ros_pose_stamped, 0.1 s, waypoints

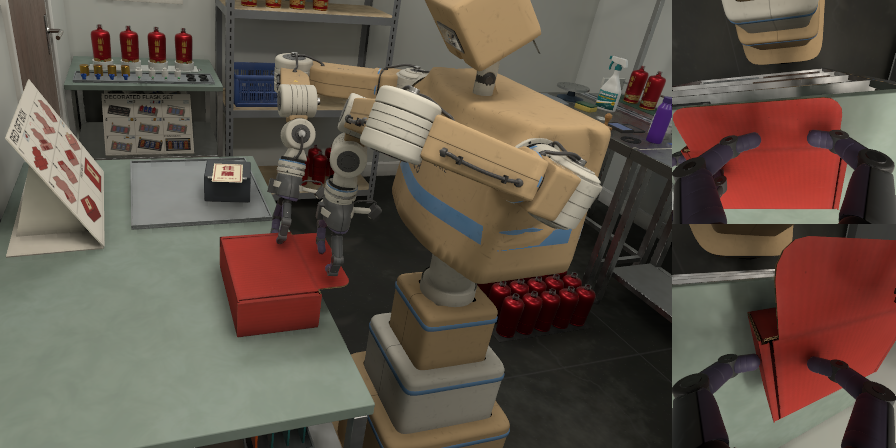R 387 -99 68, 23 37 -90, 6 92 39, 49, tips 0 -33 130, 0 32 131. L 319 31 92, 9 -5 -99, 4 100 -5, 48, tips 0 32 130, 0 -32 131. Base. Camera 631 918 685, -30 -83 -47, -95 29 10
right_pose: {position: {x: 0.3870, y: -0.0986, z: 0.0683}, orientation: {x: 0.054, y: 0.973, z: 0.196, w: 0.107}}
right_gripper: {position: 0.0489}
right_thumb: {thumb_x: 0.0000, thumb_y: -0.0333, thumb_z: 0.1303}
right_index: {index_x: 0.0000, index_y: 0.0322, index_z: 0.1307}
left_pose: {position: {x: 0.3192, y: 0.0313, z: 0.0922}, orientation: {x: 0.020, y: 0.999, z: -0.026, w: 0.044}}
left_gripper: {position: 0.0476}
left_thumb: {thumb_x: 0.0000, thumb_y: 0.0323, thumb_z: 0.1303}
left_index: {index_x: 0.0000, index_y: -0.0319, index_z: 0.1308}
base: {forward: 0.0000, left: 0.0000, turn_left: 0.000}

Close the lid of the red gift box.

right_pose: {position: {x: 0.3961, y: -0.0953, z: 0.0821}, orientation: {x: 0.047, y: 0.971, z: 0.210, w: 0.105}}
right_gripper: {position: 0.0470}
right_thumb: {thumb_x: 0.0000, thumb_y: -0.0314, thumb_z: 0.1294}
right_index: {index_x: 0.0000, index_y: 0.0320, index_z: 0.1306}
left_pose: {position: {x: 0.3040, y: 0.0215, z: 0.0807}, orientation: {x: 0.023, y: 0.999, z: -0.009, w: 0.037}}
left_gripper: {position: 0.0474}
left_thumb: {thumb_x: 0.0000, thumb_y: 0.0325, thumb_z: 0.1301}
left_index: {index_x: 0.0000, index_y: -0.0313, index_z: 0.1305}
base: {forward: 0.0000, left: 0.0003, turn_left: -0.001}
